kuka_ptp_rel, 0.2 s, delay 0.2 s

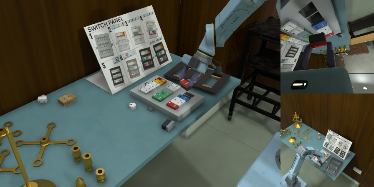R joints 5 26 -9 119 34 55 -141, 502 -4 936, 12 48 -87, -97 26 1, 43. Torso joints 484. Camera 52 750 1475, 57 -60 -57, -73 -69 0

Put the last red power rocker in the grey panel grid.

PTP_REL {A1 4.53, A2 3.30, A3 3.96, A4 -1.80, A5 -2.66, A6 3.33, A7 -4.90}
GRIP(32.7)
